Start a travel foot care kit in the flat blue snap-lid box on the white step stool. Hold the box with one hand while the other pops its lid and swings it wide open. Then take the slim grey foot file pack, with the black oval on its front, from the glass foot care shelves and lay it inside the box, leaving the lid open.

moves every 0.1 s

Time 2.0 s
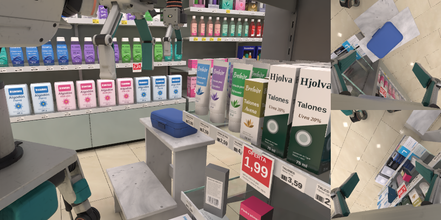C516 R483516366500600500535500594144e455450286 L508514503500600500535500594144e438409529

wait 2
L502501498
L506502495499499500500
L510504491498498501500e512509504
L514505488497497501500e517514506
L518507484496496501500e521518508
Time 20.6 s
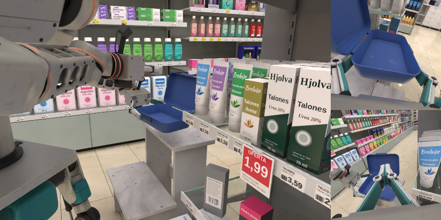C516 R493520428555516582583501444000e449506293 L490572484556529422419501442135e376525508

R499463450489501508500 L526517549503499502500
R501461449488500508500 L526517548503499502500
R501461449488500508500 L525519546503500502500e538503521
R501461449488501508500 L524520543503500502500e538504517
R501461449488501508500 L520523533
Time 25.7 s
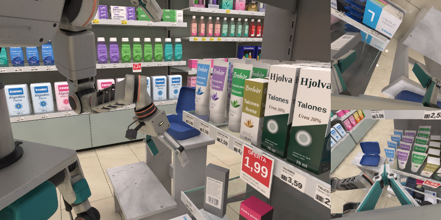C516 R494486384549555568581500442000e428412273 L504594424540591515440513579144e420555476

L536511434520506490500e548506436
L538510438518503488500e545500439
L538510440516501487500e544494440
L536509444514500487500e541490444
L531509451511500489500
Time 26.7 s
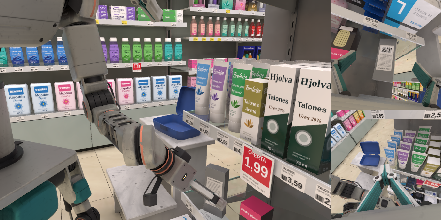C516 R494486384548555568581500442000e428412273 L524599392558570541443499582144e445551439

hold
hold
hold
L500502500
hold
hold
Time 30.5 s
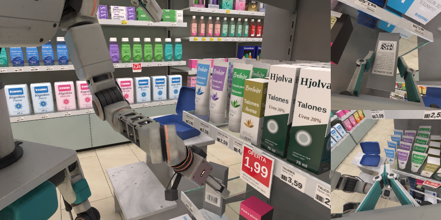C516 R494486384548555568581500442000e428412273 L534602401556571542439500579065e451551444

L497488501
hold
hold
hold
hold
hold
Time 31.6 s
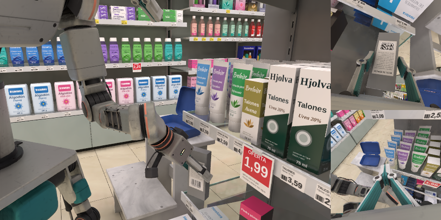C516 R494486384548555568581500442000e428412273 L521592408555574538440503580065e440554451

L460480533482499506500
L465483537474499508500
L466483540467499510500e454497562
L463481545460499511500e451489577
L461478548455499512500e447477591
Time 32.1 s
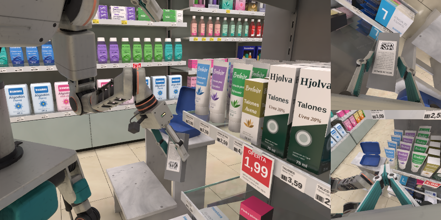C516 R494486384548555568581500442000e428412273 L505585424544590503437528572064e421555473

L458477550452500513500
L458474550452500513500e437445601
L461472552452498513500e434435588
L468472555454494512500e440425578
L487475562460484511500e450434557
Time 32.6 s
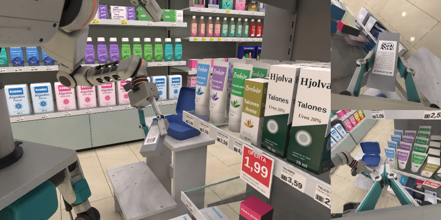C516 R494486384548555568581500442000e428412273 L489576445528580446427554541064e396535511

L506480569468475510500e463451534
L521486572476467511500e475472513
L529492573483464512500e484486504
L532495572486463512500e491493501
L533497570488463512500e497496502
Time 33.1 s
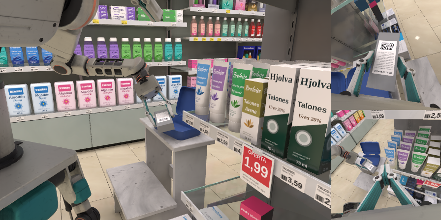C516 R494486384548555568581500442000e428412273 L498571473543567439412546488065e386521520

L532497567489464512500e501496504
L530497562490466511500e504497505
L525497552492471509500e505497505
L519499541494478507500e506498505
L512499525496486504500
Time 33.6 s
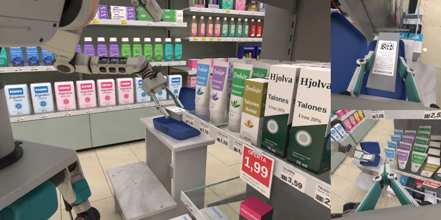C516 R494486384548555568581500442000e428412273 L508570495556567452420530448065e387520522

L506500513
hold
hold
hold
L501510501498500504500
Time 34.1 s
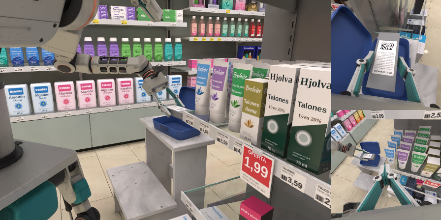C516 R494486384548555568581500442000e428412273 L509570497558567453422528444064e388520522

L503521501496500507500
L504530502494500509500
L505533501494500509500
L503529501496500507500e518508501
L502525501
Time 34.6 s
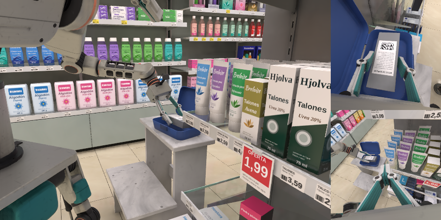C516 R494486384548555568581500442000e428412273 L511582498550569448419516443064e395521525

L500521501
L500518500
L500513500
hold
hold
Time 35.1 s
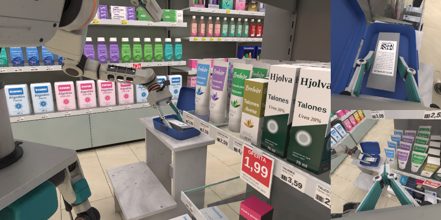C516 R494486384548555568581500442000e428412273 L511588498550570448419515443064e397524523

hold
hold
hold
L500501500500500500514
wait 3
L500500500500500500500
hold
hold
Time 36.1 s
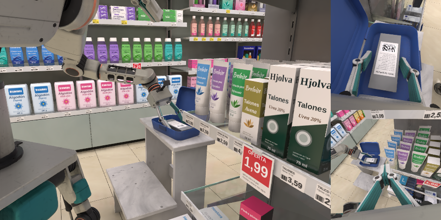C516 R494486384548555568581500442000e428412273 L511588498549570448419514443079e397524523

hold
L499499500
L498489501
L497477502
L496465503
L493459504e489479512
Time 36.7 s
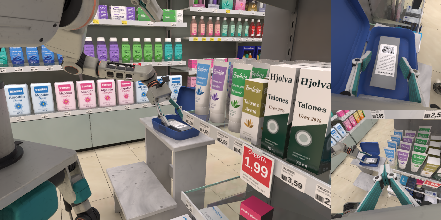C516 R494486384548555568581500442000e428412273 L510582499550570448419515443079e395520525

L486455506e483477510
L480453508
L473451509
L471451510
L472455509
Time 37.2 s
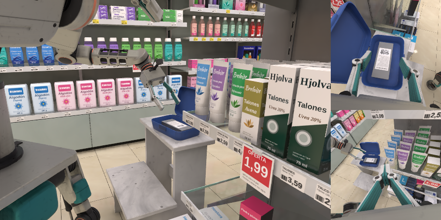C516 R494486384548555568581500442000e428412273 L502563502550570449420515443079e386509529

L477463508e478478500
L485476505
hold
L497496501
hold
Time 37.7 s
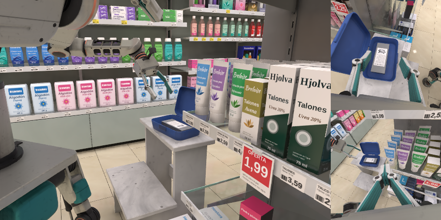C516 R494486384548555568581500442000e428412273 L496553504550570448419515443079e380503529

hold
hold
R500500500500500500540
R500500500500500500540
R500500500500500500540
R500500500500500500540
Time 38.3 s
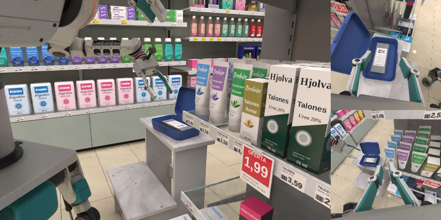C516 R494486384548555568581500442032e428412273 L496553504550570448419515443079e380503529

R500500500500500500540
R500500500500500500540
R500500500500500500540
R500500500500500500540
R500500500500500500540
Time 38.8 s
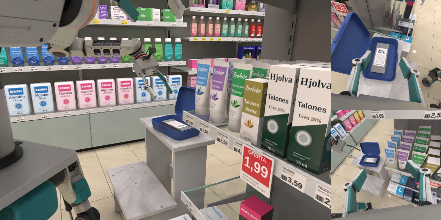C516 R494486384548555568581500442122e428412273 L496553504550570448419515443079e380503529

R500500500500500500535
hold
hold
hold
hold
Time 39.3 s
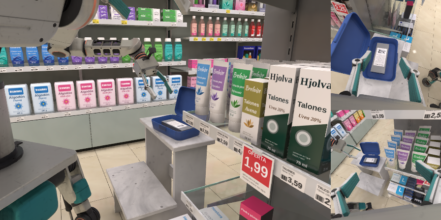C516 R494486384548555568581500442144e428412273 L496553504550570448419515443079e380503529

hold
hold
hold
hold
hold
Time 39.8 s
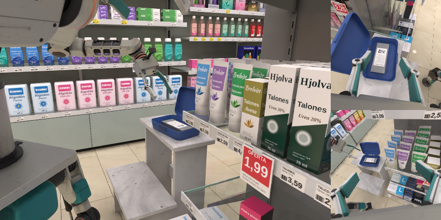C516 R494486384548555568581500442144e428412273 L496553504550570448419515443079e380503529

done
